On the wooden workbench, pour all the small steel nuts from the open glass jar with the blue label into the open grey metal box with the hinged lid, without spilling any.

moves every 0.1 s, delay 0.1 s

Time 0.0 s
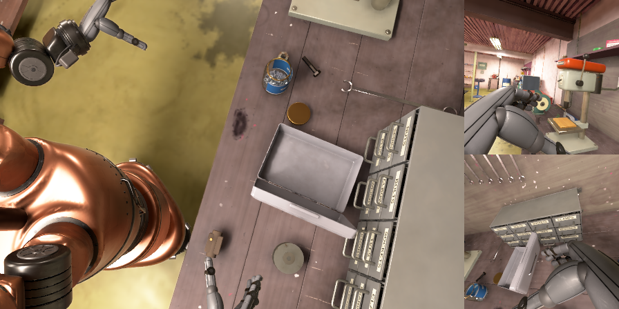C579 R499658229516545588583542464081t513490603i518589604m503590605r489590602e400597200 L458651346592539503487538408081t513510603i518411604m503411605r489410602e353597322

hold
Lt500501500i500498500
Lt500507497i500492496m500495498r500498499
Lt500514493i500486492m500490494r500492496
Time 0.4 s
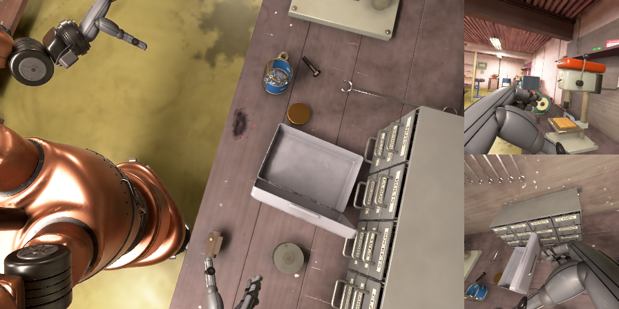C579 R499658229516545588583542464081t513490603i518589604m503590605r489590602e400597200 L458651346592539503487538408081t513511603i518411604m503410605r489410602e353597322

Lt499517489i500481487m500482488r500488493
Lt500515488i500485489m500487490r500482488
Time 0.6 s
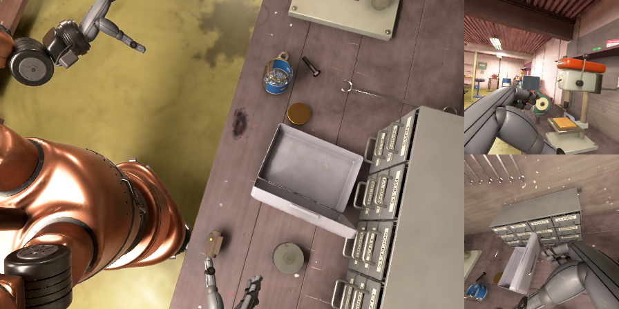C579 R499658229516545588583543464081t513490603i518589604m503590605r489590602e400597200 L458651346592539503487538408081t513519599i518403601m503404602r489405600e353597322

Lt499509492i500490491m500491493r500487490
Lt501504495m500494495
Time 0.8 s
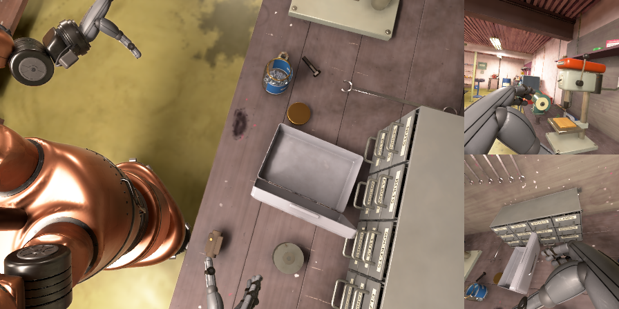C579 R499658229516545588583543464081t513490603i518589604m503590605r489590602e400597200 L458651346592539503487538408081t512530591i518392592m503393594r489392591e353597322

Lm500496497r500497496
Lr500498498
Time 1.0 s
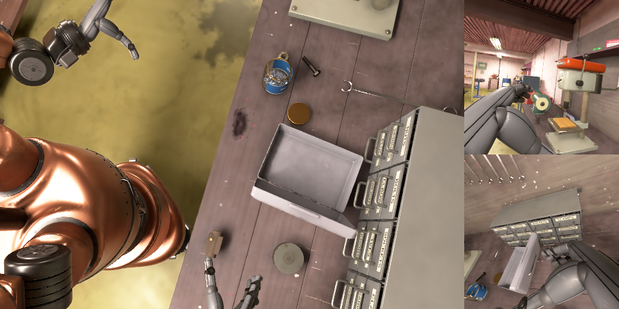C579 R499658229516545588583543464081t513490603i518589604m503590605r489590602e400597200 L458651346592539503487538408081t513531589i518390590m503390591r489390589e353597322

L502503500
L506508501499499499500
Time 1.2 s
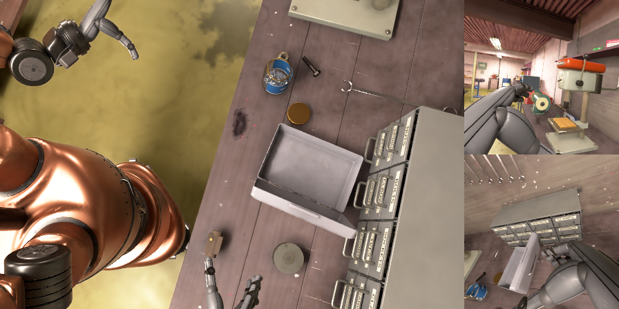C579 R499658229516545588583542464081t513490603i518589604m503590605r489590602e400597200 L458651346592539503487538408081t513531589i518390590m503390591r489389588e353597322

L514518502497498498500
L523529502496497497500
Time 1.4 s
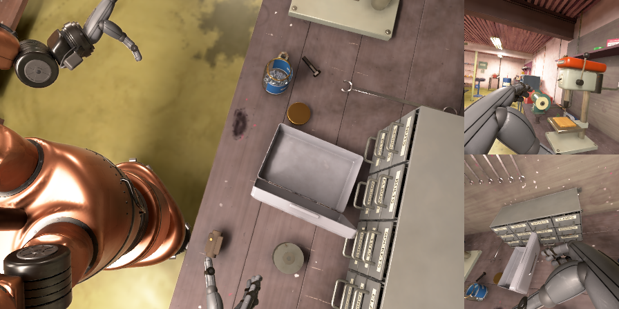C579 R498658229516544588583542464081t513490603i518589604m503590605r489590602e400597200 L461655346593538504489536408081t513531589i518389590m503390591r489389588e359597324

L528537502496496497500
L530541502495496496500
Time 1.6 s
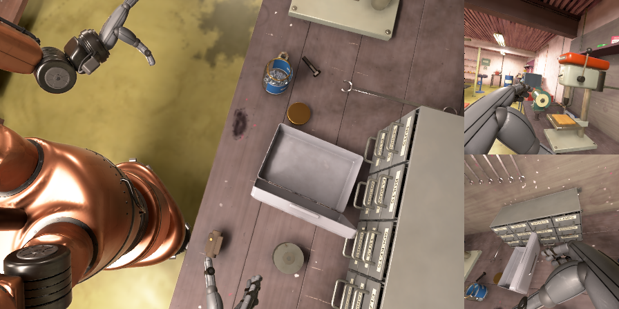C579 R499659229516545588583542464081t513490603i518589604m503590605r489590602e400597200 L465661347593536505491534406081t513531589i518389590m503390591r489389588e365599326

L530543501494496495500
L530544501494495495500
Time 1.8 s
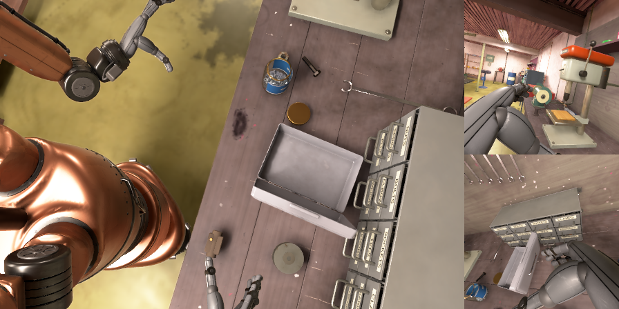C579 R499659229516545588583543464081t513490603i518589604m503590605r489590602e400597200 L472670347594534506495531405081t513531589i518389590m503390591r489389588e379603330

L529545500493495495500
L528546500493495495500
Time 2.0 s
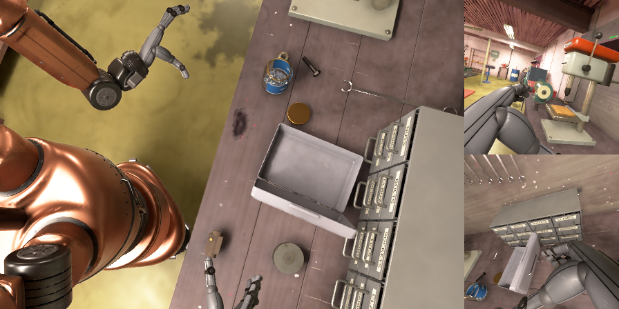C579 R499659229516545588583542464081t513490603i518589604m503590605r489590602e400597200 L478679347595530508500527404081t513531589i518389590m503390591r489389588e393610333

L527546500493494495500
L526546499493494495500
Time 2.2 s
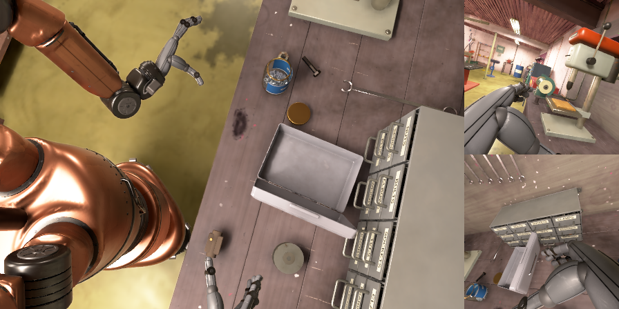C579 R499659229516545588583543464081t513490603i518589604m503590605r489590602e400597200 L486692347596526511506520402081t513531589i518389590m503390591r489389588e409623335

L525547498493495495500
L524547499493495495500
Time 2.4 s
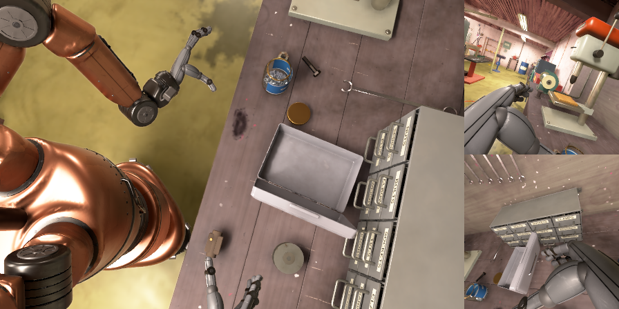C579 R499659229516545588583543464081t513490603i518589604m503590605r489590602e400597200 L490700347596524513510516402081t513531589i518389590m503390591r489389588e413628335

L523547499493495495500
L523547500494495495500
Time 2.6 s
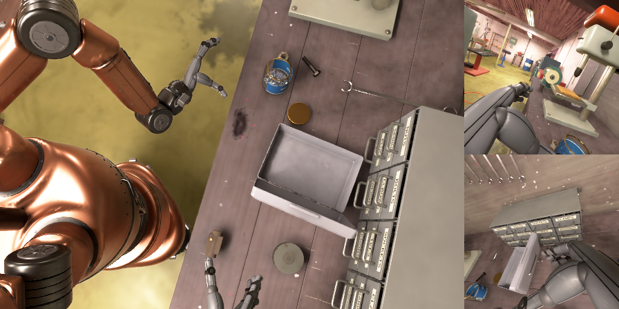C579 R499659229516545588583543464081t513490603i518589604m503590605r489590602e400597200 L496710347597521516514510402081t513531589i518389590m503390591r489389588e421638335

L522546501494495496500
L519544501495496496500
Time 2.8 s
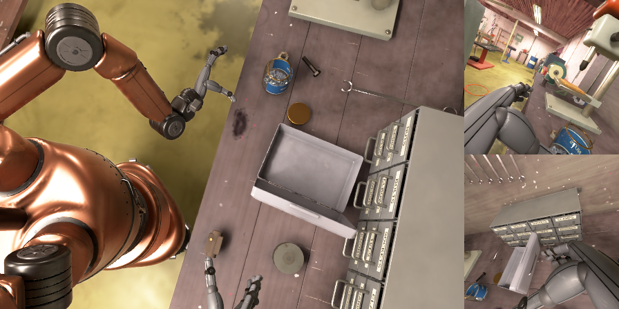C579 R499659229516545588583543464081t513490603i518589604m503590605r489590602e400597200 L502723347597518519519504402081t513531589i518389590m503390591r489389588e428654334

L515535501497497497500
L510523501498499499500
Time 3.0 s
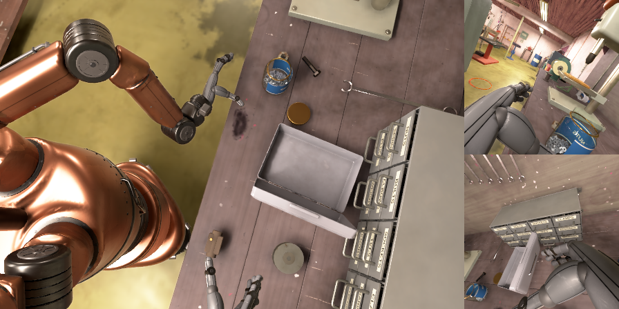C579 R499659229516545588583543464081t513490603i518589604m503590605r489590602e400597200 L505731348596515521521501402081t513531589i518389590m503390591r489389588e431664332

L505511501
L501504501
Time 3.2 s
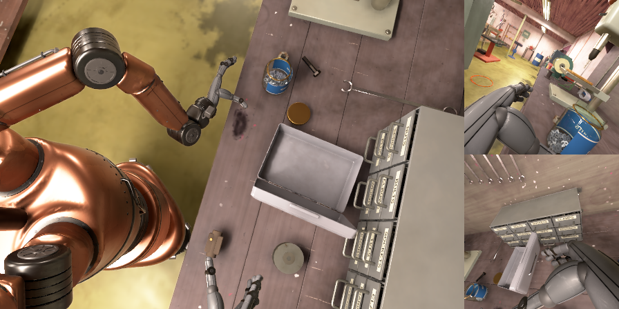C579 R499659229516545588583543464081t513490603i518589604m503590605r489590602e400597200 L507734348596516521521500402081t513531589i518389590m503390591r489389588e432666332

L500500500
hold
hold
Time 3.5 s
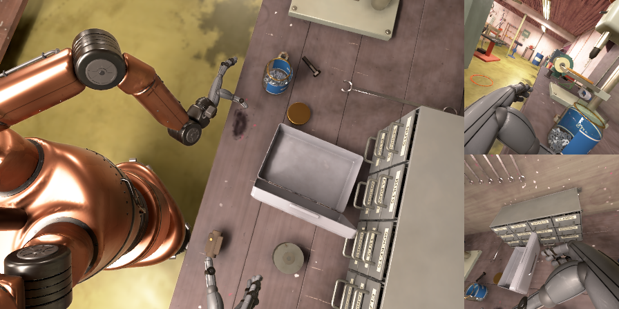C579 R499659229516545588583543464081t513490603i518589604m503590605r489590602e400597200 L507734348596516521521500402081t513531589i518389590m503390591r489389588e432666332

hold
L505503503t499497504i500509507m500507506r500507506
L513507506t499489509i500514510m500512509r500512509
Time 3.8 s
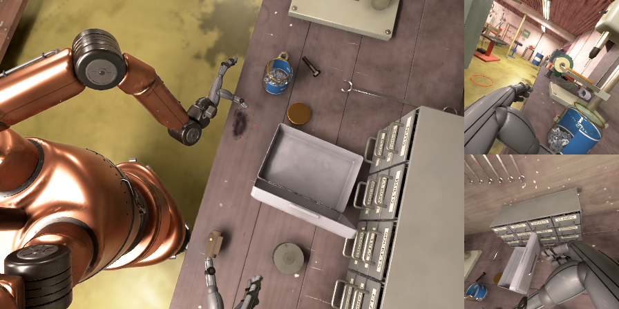C579 R499659229516545588583543464081t513490603i518589604m503590605r489590602e400597200 L507734348596516521521500402081t513531589i518389590m503390591r489389588e432666332

L523510509t500489509i500514510m500512509r500512509
L531511511t500491506i500507504m500511507r500511508
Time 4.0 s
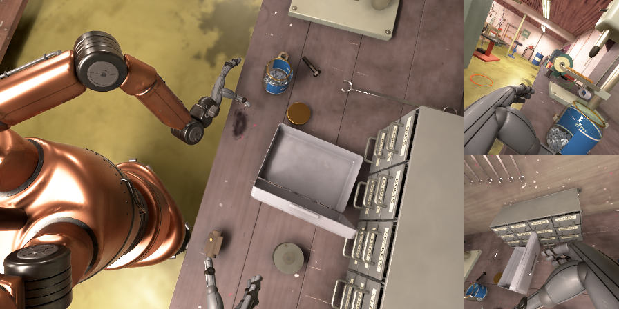C579 R499659229516545588583543464081t513490603i518589604m503590605r489590602e400597200 L511736350596516521521500402081t512525594i518399597m503397597r489397594e432671330

L534511511t500495503i500506503m500505503r500505503
L532508509t500496502i500506503m500505503r500506503
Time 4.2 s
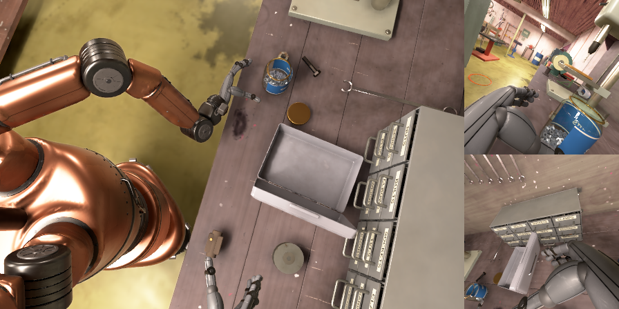C579 R499659229516545588583543464081t513490603i518589604m503590605r489590602e400597200 L516738352596516521521500402081t513521598i518403600m503402601r489401597e433674329

L528506507t500495503i500504503m500504503r500505502
L523504505t500494504i500508504m500510503r500510503
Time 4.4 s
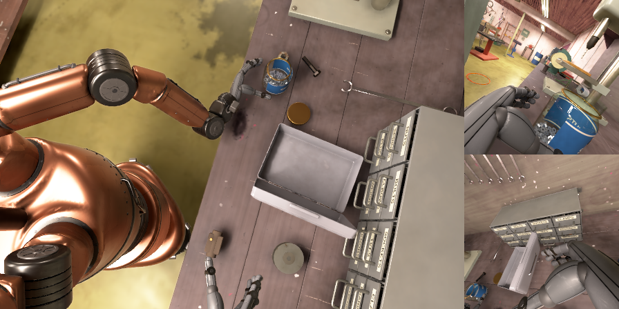C579 R499659229516545588583543464081t513490603i518589604m503590605r489590602e400597200 L523740354596516521521500402081t513518599i518406601m503405602r489405599e434680327

L517503504t500492504i500512503m500512502r500511502
L513502503t500489503i500513502m500512501r500510501
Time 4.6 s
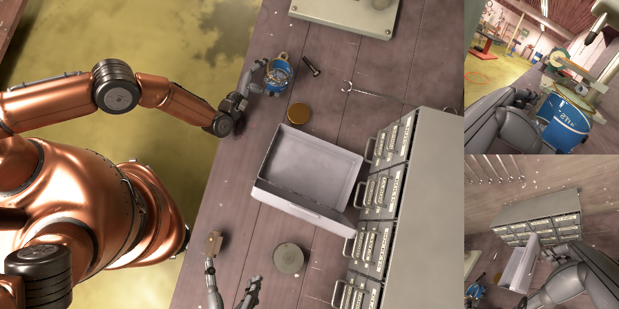C579 R499659229516545588583543464081t513490603i518589604m503590605r489590602e400597200 L530741355596516521521500402081t513514602i518411604m503411605r489411601e435687323

L507501502i500512500m500513500r500513500
Lt500499500i500499500m500503500r500506500
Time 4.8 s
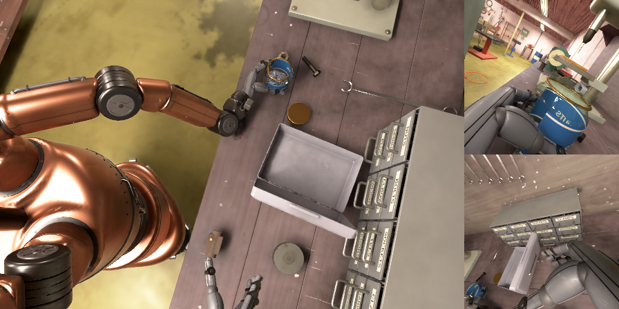C579 R499659229516545588583542464081t513490603i518589604m503590605r489590602e400597200 L532742356596516521521500402078t513509603i518419605m503419605r489418602e435689321

Lt500488503i500505502m500501500r500503500
Lt501472504i500512502m500503500r500504501
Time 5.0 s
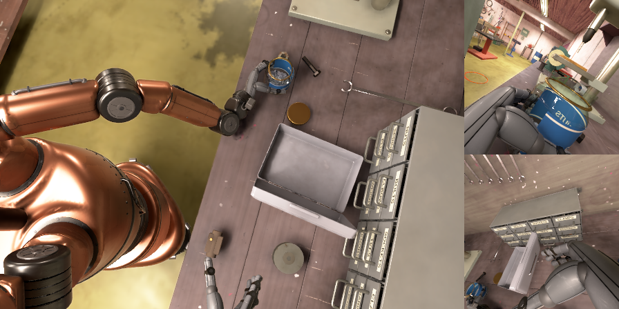C579 R499659229516545588583543464081t513490603i518589604m503590605r489590602e400597200 L532742356596516521521500402078t513511603i518419605m503421605r489421602e435689321

Lt501460502i499520501m500508500r500505501
Li499521501m500509500
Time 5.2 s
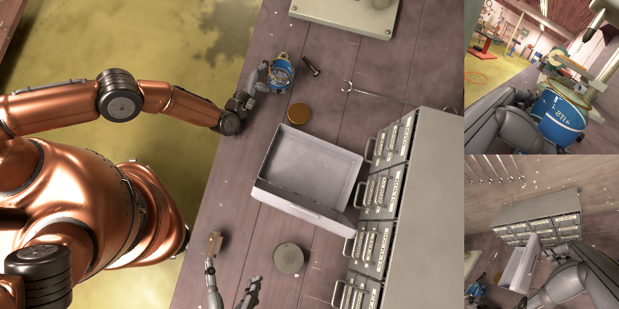C579 R499659229516544588583543464081t513490603i518589604m503590605r489590602e400597200 L532742356597516521521500402075t513507604i518419606m503420605r489419602e435689321

Lt500465501m500510500
Lt500466501
hold
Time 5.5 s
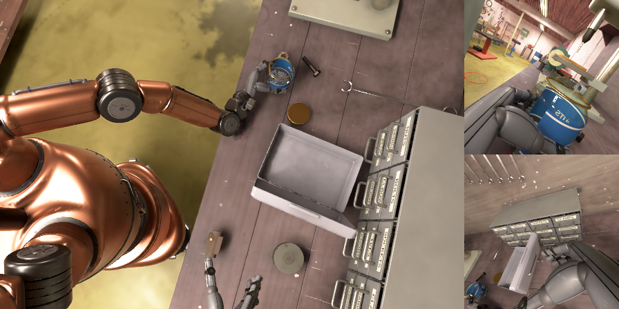C579 R499659229516544588583543464081t513490603i518589604m503590605r489590602e400597200 L532742356596516521521500402073t513506604i517420606m503420606r489419602e435689321

hold
L499494500
L500487499
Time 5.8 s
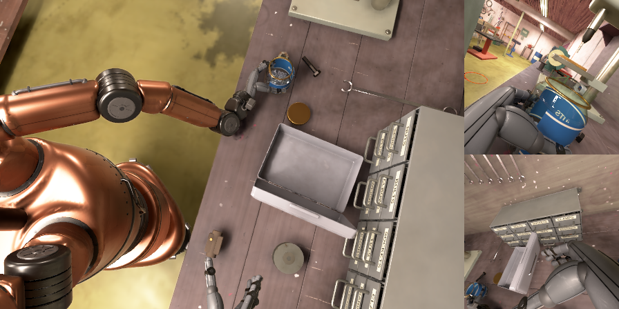C579 R499659229516545588583543464081t513490603i518589604m503590605r489590602e400597200 L532741356596516521521500402073t512505604i517419606m503420606r489419602e435688322

L501477494502503502500
L502472488505506506500
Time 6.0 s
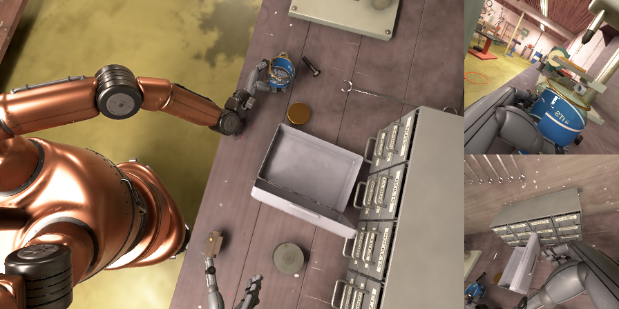C579 R499659229516545588583543464081t513490603i518589604m503590605r489590602e400597200 L532739355596517521521500402073t512505604i517419606m503420606r489419602e435687322

L503473485507508509500
L503479483508509511500
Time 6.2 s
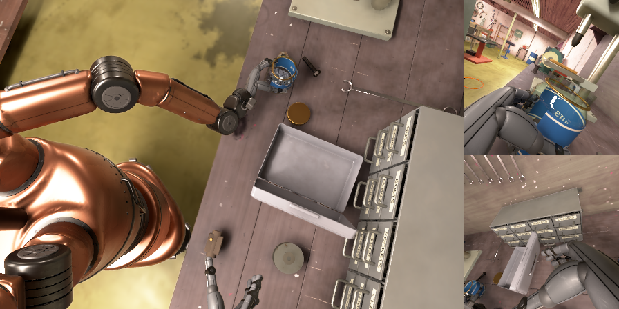C579 R499659229516545588583543464081t513490603i518589604m503590605r489590602e400597200 L533733352596521516515506401073t511505604i517419606m503420606r489419602e435679324

L503484481509510511500
L504487480510510511500
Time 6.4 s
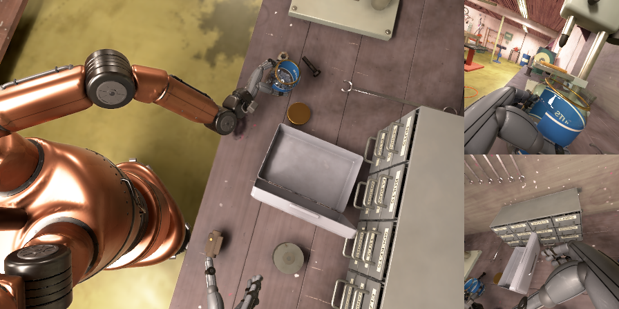C579 R499659229516545588583543464081t513490603i518589604m503590605r489590602e400597200 L534729347595530510505515401073t512505604i517419606m503420606r489419602e435670324

L504490480510510511500
L504492479511510510500
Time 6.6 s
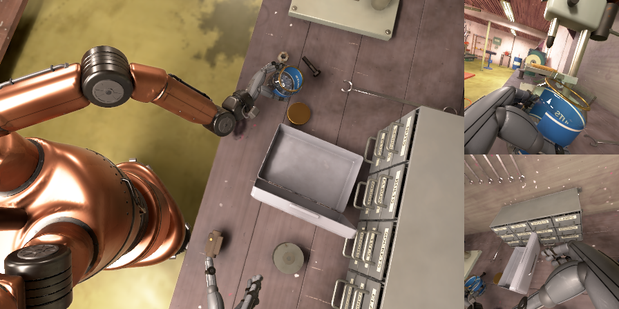C579 R499659229516545588583543464081t513490603i518589604m503590605r489590602e400597200 L534728344593536506499521402073t512505604i517419606m503420606r489419602e435668323

L504493481511510510500
L505494481511510510500
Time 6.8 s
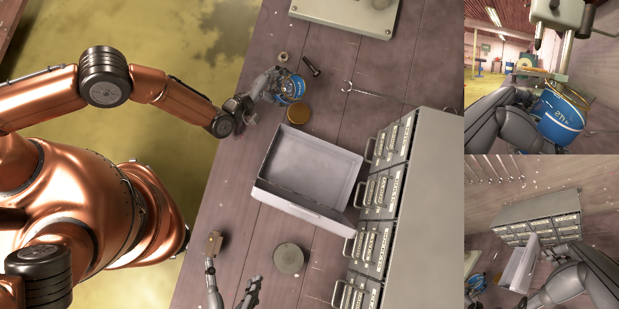C579 R499659229516545588583543464081t513490603i518589604m503590605r489590602e400597200 L536726338590544502487530405073t512505604i517420606m503420606r489419602e436664321

L504494482512510509500
L503495483513510509500
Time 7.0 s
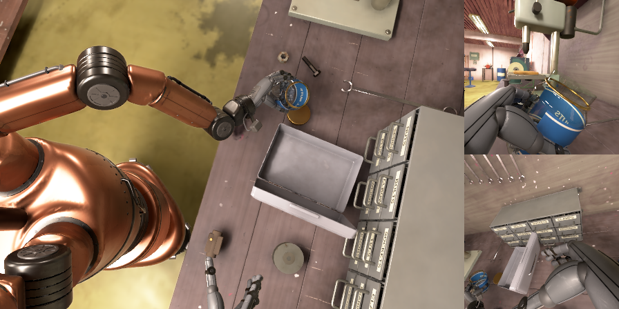C579 R499659229516545588583543464081t513490603i518589604m503590605r489590602e400597200 L537726335587549500480535409073t512505604i517419606m503420606r489419602e436662320

L502494485513509508500
L502493486513509508500
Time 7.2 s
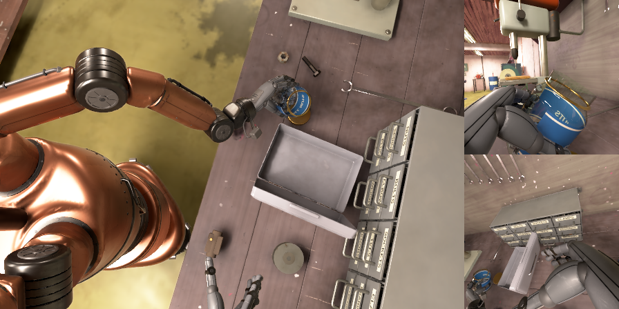C579 R499659229516545588583543464081t513490603i518589604m503590605r489590602e400597200 L537725332584555499471542414073t512505604i517420606m503420606r489419602e436660318

L501493486513509508500
L500494487514508507500
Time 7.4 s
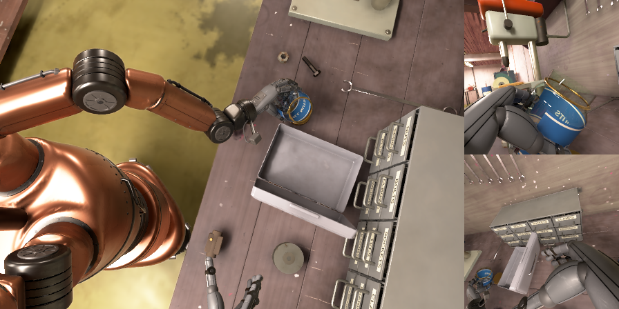C579 R499659229516545588583543464081t513490603i518589604m503590605r489590602e400597200 L538724328580560499463549421073t512505604i517420606m503420606r489419602e436658316

L499494489514508506500t501467501
L499495490514508506500
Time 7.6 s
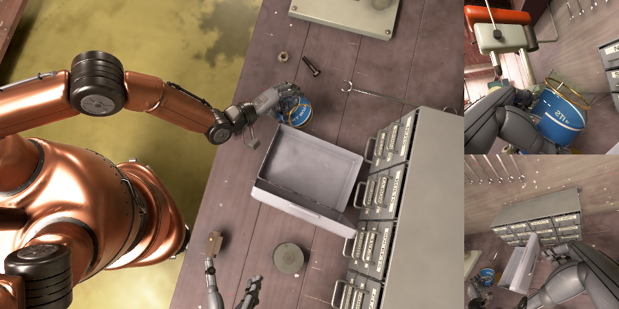C579 R499659229516545588583543464081t513490603i518589604m503590605r489590602e400597200 L538723326577564501455555429073t512505604i517420606m503420606r489419602e436656314

R499499500 L499497492511507505500
L499498494508505504500
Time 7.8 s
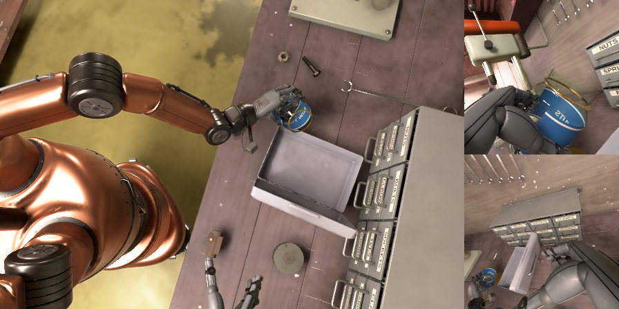C579 R499659229516545588583543464081t513490603i518589604m503590605r489590602e400597200 L537723323574567503448560439073t513506604i517420606m503420606r489419602e436654312

L498498498505502502500
hold
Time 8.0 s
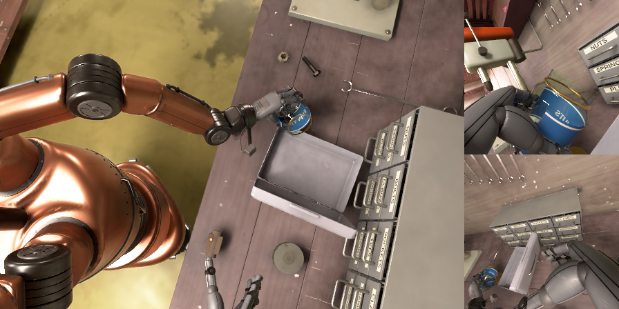C579 R499659229516545588583543464081t513490603i518589604m503590605r489590602e400597200 L537723323573569504446561443073t513506604i517420606m503420606r489419602e436653311

L499498500
hold
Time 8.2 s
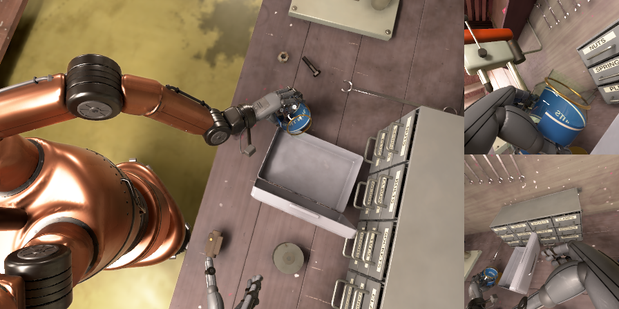C579 R499658229516545588583543464081t513490603i518589604m503590605r489590602e400597200 L537723323573569504446561443073t513506604i517420606m503420606r489419602e436653311

hold
Lt499468501
